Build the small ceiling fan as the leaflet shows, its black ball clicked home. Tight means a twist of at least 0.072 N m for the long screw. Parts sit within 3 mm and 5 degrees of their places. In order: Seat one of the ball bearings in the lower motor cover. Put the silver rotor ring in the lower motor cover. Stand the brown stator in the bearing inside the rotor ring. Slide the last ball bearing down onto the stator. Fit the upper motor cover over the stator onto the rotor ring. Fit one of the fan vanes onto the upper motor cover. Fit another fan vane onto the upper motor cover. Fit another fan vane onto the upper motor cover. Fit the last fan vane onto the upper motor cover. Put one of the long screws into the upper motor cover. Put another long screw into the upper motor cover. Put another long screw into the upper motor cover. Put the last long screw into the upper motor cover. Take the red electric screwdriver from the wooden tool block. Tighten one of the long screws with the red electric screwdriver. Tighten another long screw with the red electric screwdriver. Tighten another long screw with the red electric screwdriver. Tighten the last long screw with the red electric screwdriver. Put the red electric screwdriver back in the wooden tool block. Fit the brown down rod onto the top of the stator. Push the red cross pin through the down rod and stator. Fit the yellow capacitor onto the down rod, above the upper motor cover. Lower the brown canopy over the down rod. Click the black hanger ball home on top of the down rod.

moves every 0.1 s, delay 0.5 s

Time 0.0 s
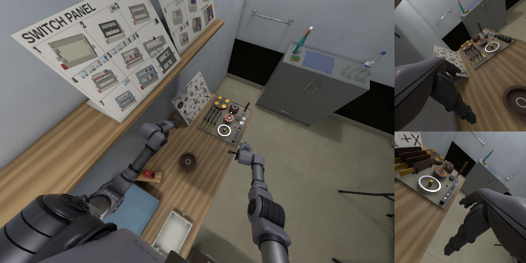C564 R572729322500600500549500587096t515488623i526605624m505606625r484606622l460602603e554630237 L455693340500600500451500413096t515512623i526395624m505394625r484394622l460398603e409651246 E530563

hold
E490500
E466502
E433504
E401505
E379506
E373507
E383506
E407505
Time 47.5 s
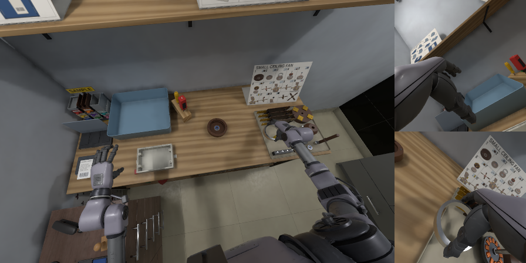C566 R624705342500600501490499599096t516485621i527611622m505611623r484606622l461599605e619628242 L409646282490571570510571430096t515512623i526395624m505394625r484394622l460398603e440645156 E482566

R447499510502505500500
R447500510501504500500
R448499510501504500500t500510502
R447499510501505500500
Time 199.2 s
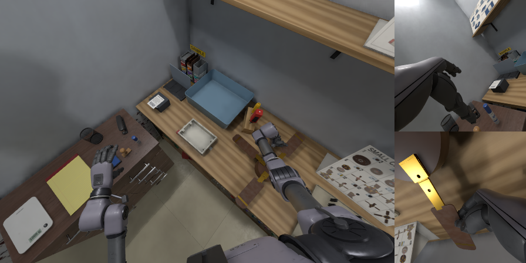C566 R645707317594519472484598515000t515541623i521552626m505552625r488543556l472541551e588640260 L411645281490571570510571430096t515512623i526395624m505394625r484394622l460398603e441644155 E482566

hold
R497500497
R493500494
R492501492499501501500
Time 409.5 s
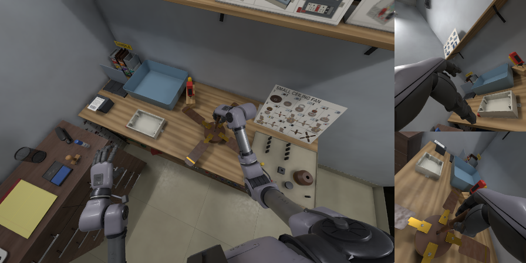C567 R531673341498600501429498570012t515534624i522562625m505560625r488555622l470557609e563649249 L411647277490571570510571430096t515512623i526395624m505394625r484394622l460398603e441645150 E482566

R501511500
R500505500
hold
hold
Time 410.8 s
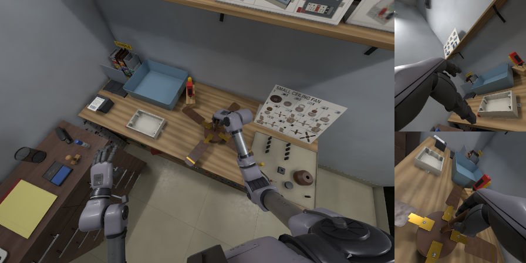C567 R531684341498600502430497571012t515534624i522562625m505560625r488555622l470557609e563650246 L411647277490571570510571430096t515512623i526395624m505394625r484394622l460398603e441645150 E482566

Rt500492500i501507500m500508500r499509500l499506500
Rt500491500i501509500m500509500r499509500l498511500
Ri501506500r499510500l498510500
Ri500502500r499507500l498508500
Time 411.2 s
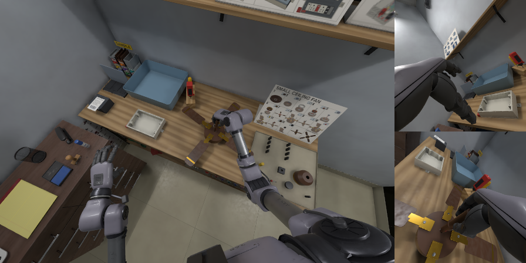C567 R531684341498600502430497571016t515532624i522564625m505562626r488557622l470558609e563650246 L411647277490571570510571430096t515512623i526395624m505394625r484394622l460398603e441645150 E482566

Ri500499500
hold
Rr500501500
hold
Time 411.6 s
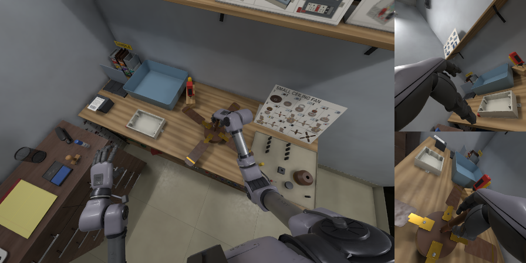C567 R531684341498600502430497571031t515524624i523571625m505570626r488565622l468567610e563650246 L411647277490571570510571430096t515512623i526395624m505394625r484394622l460398603e441645150 E482566

hold
R500490500
R500479500500501500500
R500470501
R500467500
R500471500
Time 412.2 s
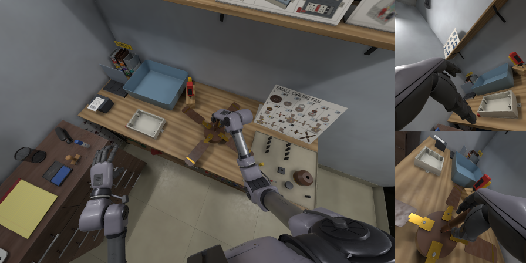C567 R531684341498600502430497571034t515522624i523571625m505571626r487572622l467572610e563650246 L411647277490571570510571430096t515512623i526395624m505394625r484394622l460398603e441645150 E482566

R500479500
R500488500
hold
hold
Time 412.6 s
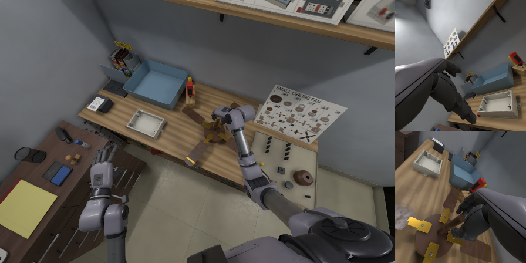C567 R531674341498600502431497572034t515522624i523571625m505572626r487572622l467572610e563649247 L411647277490571570510571430096t515512623i526395624m505394625r484394622l460398603e441645150 E482566

hold
Rt500499501i500502501
Rt500492501i501510502m500505500r500495498l500499500
Rt500480502i502520502m500517502r501481486l503486495
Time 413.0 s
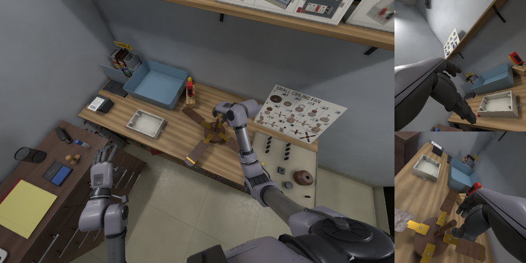C567 R531666341498600502431497572034t515522624i523571625m505572626r487572622l467572610e563648250 L411647277490571570510571430096t515512623i526395624m505394625r484394622l460398603e441645150 E482566

Rt500471499i503529499m500528501r502470467l506470481
Rt501474497m500529499r501474453l506468463
Ri501514497r500488461l503480459
Rr500497481
Rt500497499r500499494l500500488
Rr500501497l500500495
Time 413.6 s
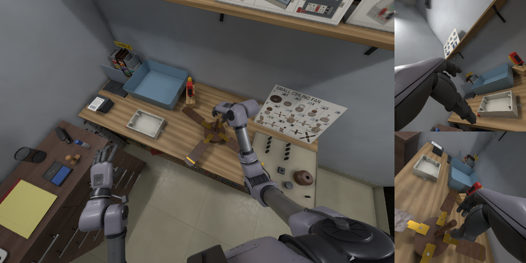C567 R531666341498600502430497572050t515514626i524581627m505577626r488564618l467569609e563648250 L411647277490571570510571430096t515512623i526395624m505394625r484394622l460398603e441645150 E482566

Rl500501497
R500498500t500507502i500498501m500498500
R500490504498499501500t500510502i500495501m500495500r500500499l500501499
R502483506497497502500m500495500
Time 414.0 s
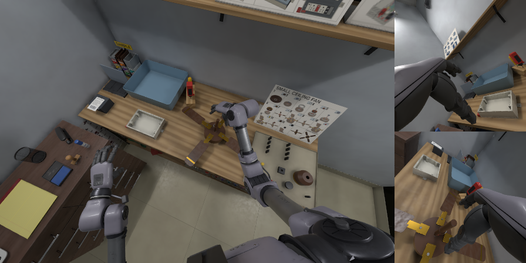C567 R531666341498600502431497572096t515489623i526605625m505606625r489539570l473536565e563648250 L411647277490571570510571430096t515512623i526395624m505394625r484394622l460398603e441645150 E482566

R512486500497491503500t500505500i500495500m500495500
R523493489498486503500t500503500i500495500m500495500
R530501482499483504500t500503500m500495500
R530506479499483504500t500504500i500495500m500495500
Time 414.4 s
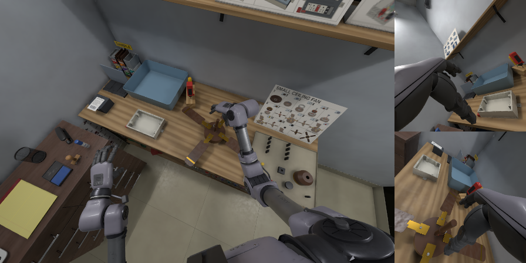C567 R531666341498600502430498572096t515489623i526605625m505606625r489540567l473537560e563648251 L411647277490571570510571430096t515512623i526395624m505394625r484394622l460398603e441645150 E482566

R531507478500482504500i500495500m500495500
R532508477500482505500t499503500m500495500
R532508477500482505500t499504500i500495500m500495500
R532508478500482504500i500495500m500495500
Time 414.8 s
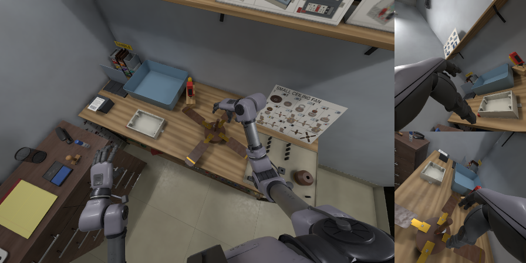C567 R536661340495600498422498563085t515498625i525598625m505599625r489540566l473538560e574645255 L411647277490571570510571430096t515512623i526395624m505394625r484394622l460398603e441645150 E482566

R531509479500482504500t500503500i500495500m500495500
R532509478500482505500t500503500i500495500m500495500
R532509478500483505500t500503500i500495500m500495500
R531510478500483504500t500503500i500495500m500495500
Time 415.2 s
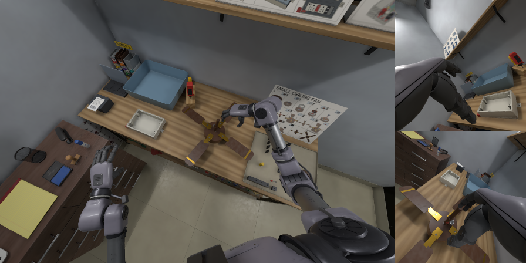C567 R548663331490599496409493541075t515502625i525592625m505593625r489540566l473538560e600638251 L411647277490571570510571430096t515512623i526395624m505394625r484394622l460398603e441645150 E482566

R531512478501482504500t500503500i500495500m500495500
R531514479502482505500t500503500i500495500m500495500
R531516479502483505500t500503500i500495500m500495500
R530517478502483505500t500504500i500495500m500495500
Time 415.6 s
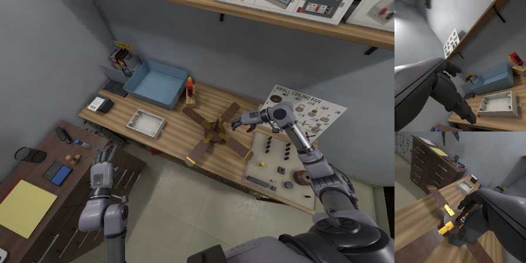C567 R562667321486599493402487515066t515506625i524586625m505587625r489540566l473538560e620625248 L411647277490571570510571430096t515512623i526395624m505394625r484394622l460398603e441645150 E482566

R530519478502483506500t500504500i500495500m500495500
R530520479503483506500t500504500i500495500m500495500
R530522479504483506500t500504500i500495500m500495500
R529522479504483505500t500505500i500495500m500495500
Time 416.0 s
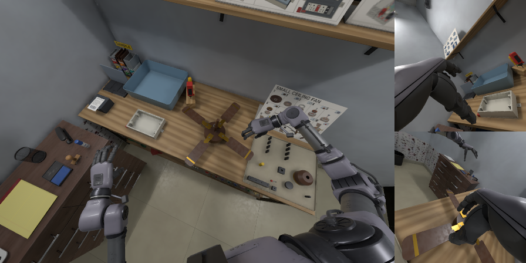C567 R575672312482598491403481488056t515509625i523580625m505581625r489540566l473538560e628616246 L411647277490571570510571430096t515512623i526395624m505394625r484394622l460398603e441645150 E482566

R530524478504483505500t500505500i499495500m500495500
R530525477504483504500t500505500i499495500m500495500
R530526473504484502500t500505500i499495500m500495500
R529528470504484499500t500506500i499494500m500495500
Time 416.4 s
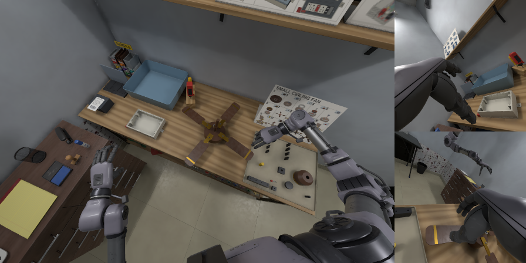C567 R588680303475596490411473464046t515514625i523574625m505575625r489540566l473538560e630615244 L411647277490571570510571430096t515512623i526395624m505394625r484394622l460398603e441645150 E482566

R527529466505486496500t500506500i499494500m500495500
R524529465505488493500t500506500i499494500m500495500
R523529463505490490500t500506500i499494500m500495500
R520528462506492488500t500506500i499494500m500495500
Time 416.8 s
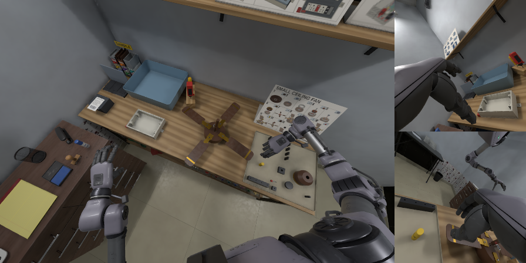C567 R601690293469595489425469441034t515519625i522567626m505568625r489540566l473538560e628618243 L411647277490571570510571430096t515512623i526395624m505394625r484394622l460398603e441645150 E482566

R518527462506494488500t500506500i499494500m500495500
R516525464505495488500t500506500i499494500m500495500
R512520471504496490500t500506500m500495500
R508514479504497493500t500506500i500497499m500495500
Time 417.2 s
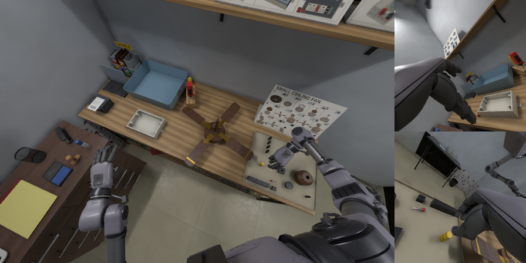C567 R613702279475596490438477425021t515526625i522560626m505562625r489540566l473538560e628620237 L411647277490571570510571430096t515512623i526395624m505394625r484394622l460398603e441645150 E482566

R505507490502498496500t500506500m500496500
Rt500506500
Rt500505498i500498499m500498499
Rt501510496i500495498m500495497r500501498l500500498
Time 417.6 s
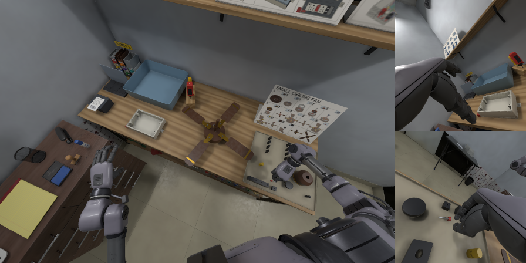C567 R622714263493600497443493418007t515533625i521554626m505556625r489540566l473538560e632618225 L411647277490571570510571430096t515512623i526395624m505394625r484394622l460398603e441645150 E482566

R500500500t502516494i499491497m500492496r500500497
R500503500t501507498i500496499m500497499r500500497l500500497
R500510500t501503499i500497499m500499500r500500497
R499514500r500500497l500500498
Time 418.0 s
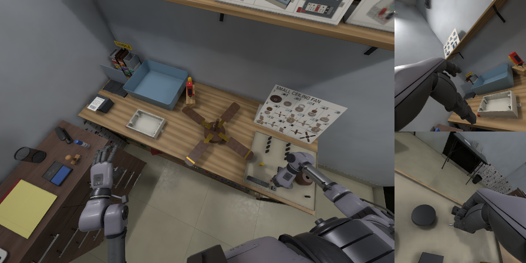C567 R625718257500600500446500416000t515539625i521551625m505551626r489540566l473538560e632618220 L411647277490571570510571430096t515512623i526395624m505394625r484394622l460398603e441645150 E482566

R499514499r500501498l500500498
R500509500t500504499i500498499l500501498
R500504500
Rm500501501
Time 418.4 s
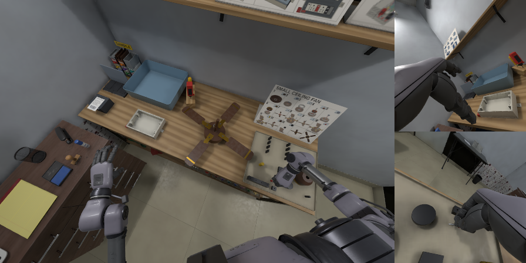C567 R625718258500600500446500416000t515542624i521551626m505548624r489540563l473538558e632618220 L411647277490571570510571430096t515512623i526395624m505394625r484394622l460398603e441645150 E482566

Ri500497499
R500502499t501507498i500496499m500501501
Rt502514495i499492497m500497499
R500501499t502520491i499489495m500495497r500501498l500500499
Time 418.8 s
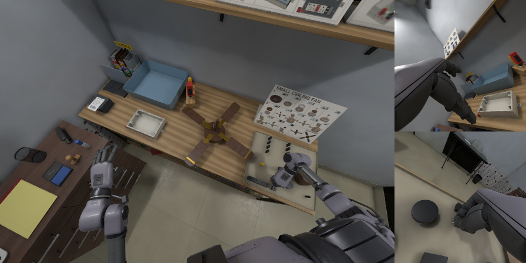C567 R625723258500600500446500416000t515540624i521551625m505547623r489541561l473538555e628624220 L411647277490571570510571430096t515512623i526395624m505394625r484394622l460398603e441645150 E482566

Rr500501497l500501498
Ri499490496
R501501501r500501498l500501498
R502501504r500501498
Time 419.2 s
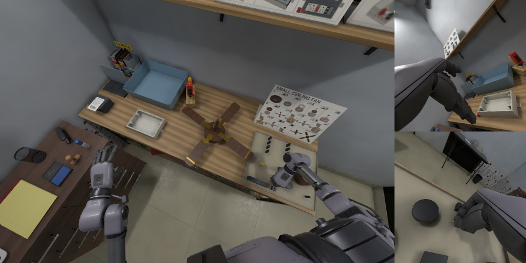C567 R625724258500600500446500416000t515540624i521551625m505547623r488541561l473539554e627624220 L411647277490571570510571430096t515512623i526395624m505394625r484394622l460398603e441645150 E482566

R503501507
R503501508
R502500507t502517493l500500499
Ri499488495
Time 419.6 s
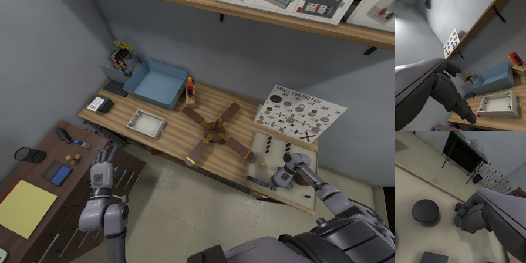C567 R625724258500600500446500416000t515543623i521551625m505546623r488542558l472539553e628624220 L411647277490571570510571430096t515512623i526395624m505394625r484394622l460398603e441645150 E482566

R500501501i499487495m500494497
hold
Ri499487495
R500500500
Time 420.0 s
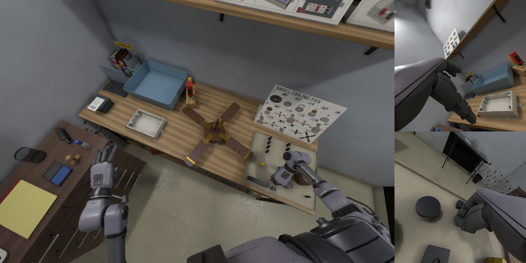C567 R626724260500600500446500416000t515543623i521551625m505547623r488543556l472540552e626625222 L411647277490571570510571430096t515512623i526395624m505394625r484394622l460398603e441645150 E482566

Rt502512495i499493497m500499499r500499502l500500502
R500500500t501501498i500505501m500507501r500498506l500499504
Rt500492500i501509500m500513502r500498506l500499506
Rt500491500i501512501m500512502r500499506
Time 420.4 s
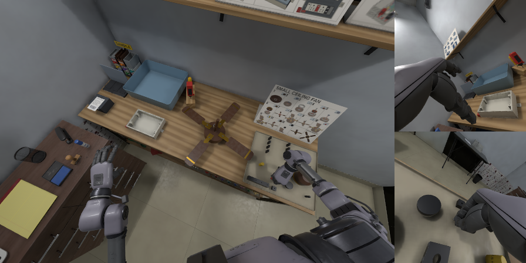C567 R626724261500600500446500416000t515543624i521550626m505547623r488543556l472540551e626625222 L411647277490571570510571430096t515512623i526395624m505394625r484394622l460398603e441645150 E482566

Rt499492501r500499505l500499504
Rt500496501i500504500m500507503l500499503
Rt500499501i500499499
R499499500
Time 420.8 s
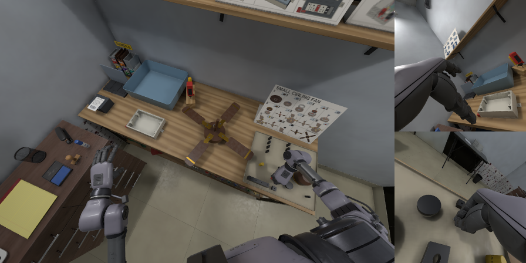C567 R626723261500600500446500416000t515542623i521551626m505548623r488542558l472540553e626625222 L411647277490571570510571430096t515512623i526395624m505394625r484394622l460398603e441645150 E482566

R499495500m500505502
R499491500t501501500i500499500
R500488500m500499500
R501490499m500497499
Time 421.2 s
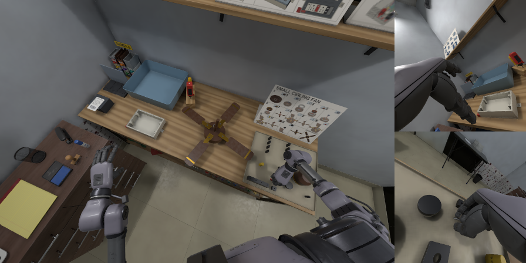C567 R626723261500600500446500416011t514533624i522562626m505557624r489540565l473538558e626625222 L411647277490571570510571430096t515512623i526395624m505394625r484394622l460398603e441645150 E482566

R500495499
hold
hold
hold
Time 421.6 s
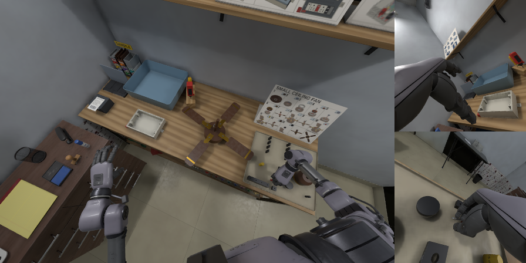C567 R626721261500600500446500416013t515533624i522560625m505562626r489540566l473538559e628623222 L411647277490571570510571430096t515512623i526395624m505394625r484394622l460398603e441645150 E482566

R498499500500497500500t500497500i500503500m500503500
R495499500500494499500t500495500i500505500m500505500
R492499499500490499500
R490498498500487498500
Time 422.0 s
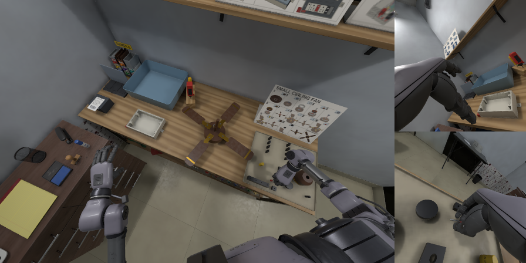C567 R626718261500600500446500416011t515534624i522560626m505560625r489540566l473538559e631620222 L411647277490571570510571430096t515512623i526395624m505394625r484394622l460398603e441645150 E482566

R490498498501486498500
R490498498500486498500
R492498498500489498500
R494499499500493499500
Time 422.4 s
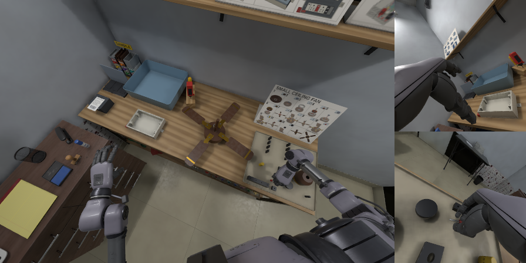C567 R625718261500600500449500414015t515532624i522562625m505562625r489540566l473538559e630620221 L411647277490571570510571430096t515512623i526395624m505394625r484394622l460398603e441645150 E482566

R498499499500496500500
hold
hold
hold
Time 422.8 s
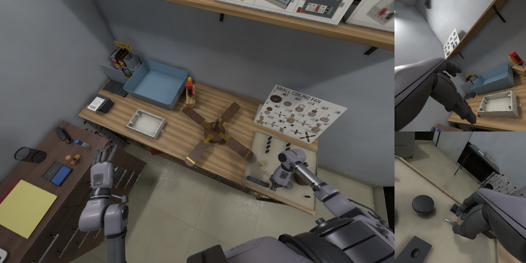C567 R621717260503600501468502405020t515529624i522565626m505564625r489540566l473538559e627624218 L411647277490571570510571430096t515512623i526395624m505394625r484394622l460398603e441645150 E482566

R500508500
R500516500
R499518500
R499516500
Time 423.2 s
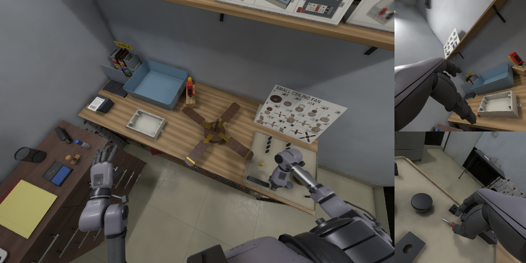C567 R620717260503600501475502403020t515529624i522565626m505564625r489540566l473538559e626625217 L411647277490571570510571430096t515512623i526395624m505394625r484394622l460398603e441645150 E482566

R500509500500500499500
hold
hold
Rt500502500i500498500m500499500
